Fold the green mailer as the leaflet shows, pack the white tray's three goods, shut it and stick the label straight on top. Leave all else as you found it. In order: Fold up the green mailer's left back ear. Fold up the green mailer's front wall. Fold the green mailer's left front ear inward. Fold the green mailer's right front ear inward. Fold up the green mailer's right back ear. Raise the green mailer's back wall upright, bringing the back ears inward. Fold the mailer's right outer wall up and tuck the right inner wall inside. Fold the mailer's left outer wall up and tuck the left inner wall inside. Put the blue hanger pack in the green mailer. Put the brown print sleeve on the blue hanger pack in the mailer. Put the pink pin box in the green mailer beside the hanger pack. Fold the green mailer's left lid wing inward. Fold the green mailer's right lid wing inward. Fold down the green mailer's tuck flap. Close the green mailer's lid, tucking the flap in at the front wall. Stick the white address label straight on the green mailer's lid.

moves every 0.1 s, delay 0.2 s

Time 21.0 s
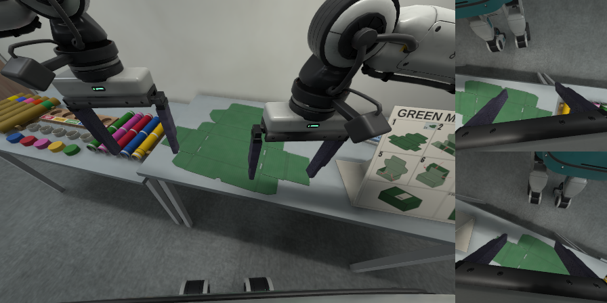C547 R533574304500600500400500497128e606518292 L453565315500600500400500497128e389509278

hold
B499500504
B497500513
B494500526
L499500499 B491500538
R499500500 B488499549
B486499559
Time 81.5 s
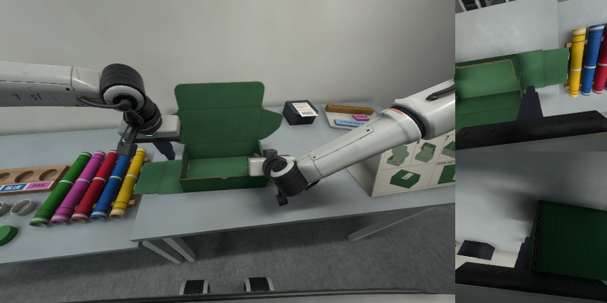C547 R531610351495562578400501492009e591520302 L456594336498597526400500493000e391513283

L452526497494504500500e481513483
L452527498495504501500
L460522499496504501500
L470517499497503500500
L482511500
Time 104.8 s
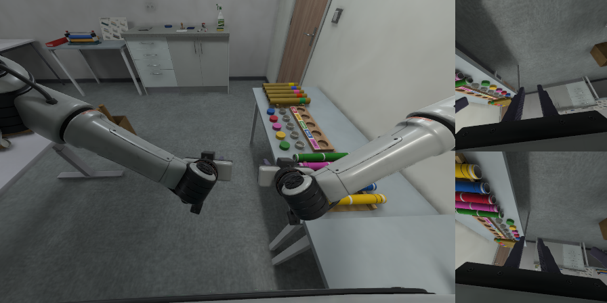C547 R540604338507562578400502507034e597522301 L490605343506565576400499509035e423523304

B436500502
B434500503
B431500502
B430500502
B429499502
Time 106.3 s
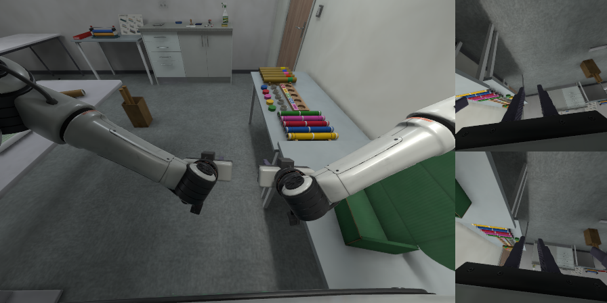C547 R540604338507562578400502507034e597522301 L490605343506564576400499509035e423523304

B473500501
B480500501
B488500500
hold
B499500493
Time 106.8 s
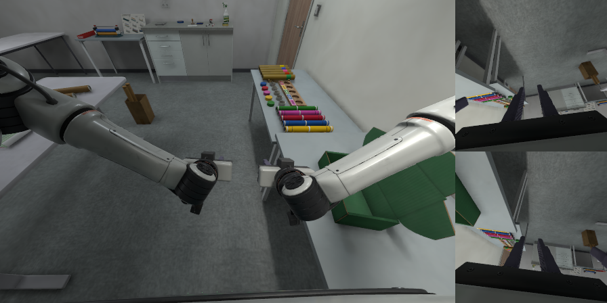C547 R540604338507562578400502507034e597522300 L490605343506564576400499509035e423523303

B499500482
B498500469
R501499499 L502499499 B498500457
R501500500500501500500 B497500446
B496500437
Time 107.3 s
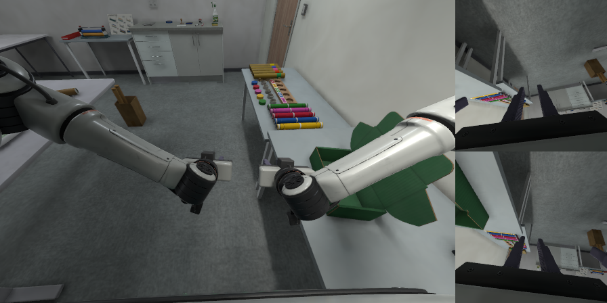C547 R540604338507562578400502507034e596522301 L490605343506564576400499509035e422523301

R501500499 L501500500 B496500431
B496500427
B496500426
B496501426
B497501429
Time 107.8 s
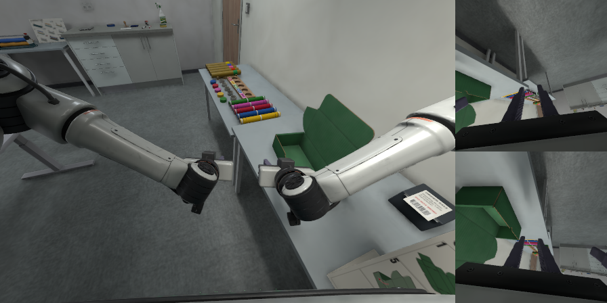C547 R541604337508562578400502508034e595522302 L491605343506565576400499509035e421523300

B497500434
B497500442
B497500451
B498500462
R499500500 L499500500 B499500474
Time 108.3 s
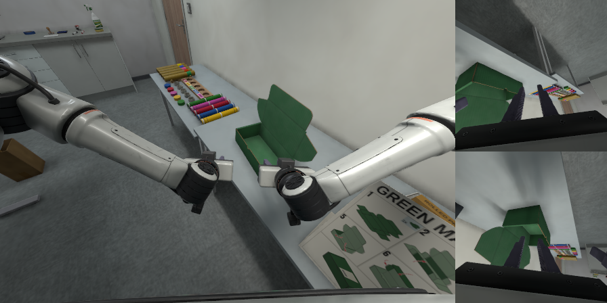C547 R541604337507562578400502508034e596522301 L491605343506565576400498509035e422523300

R499500501 L499500500 B500500487
R498500501 L498500500
hold
hold
hold
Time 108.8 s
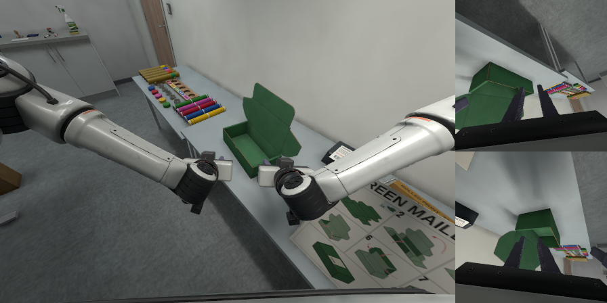C547 R540604338507562578400502508034e597522299 L491605343506564576400499509035e423523302

R502500500500502500520
R511500498498511502500
R521501495496521504500
R530502492495530505500
R534502490494536506500
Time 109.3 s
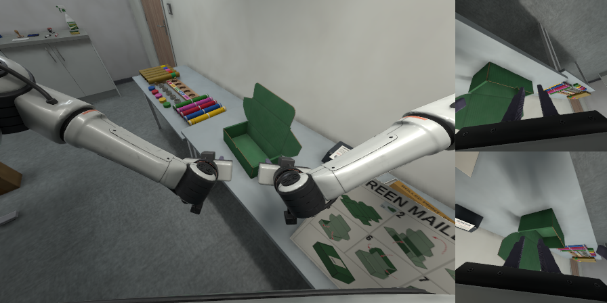C547 R543604337515563576402500519046e597523299 L491605343506564576400499509035e423523302

R535501489494538506500
R535501488494538506500
R534502488494537506500e508500496
R532502488494537506500e508491495
R531500488494538506500e510495494
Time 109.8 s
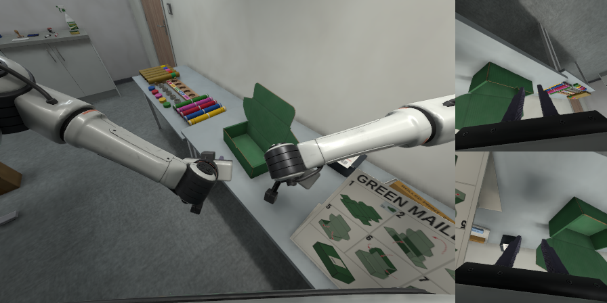C547 R562605331549574545436496577054e598527299 L491605343506564576400499509035e423523302

R531499488494538506500e513495492
R532498491497537507500e515491489
R532497494500537507500
R532495496502537507500
R533494498504537508500
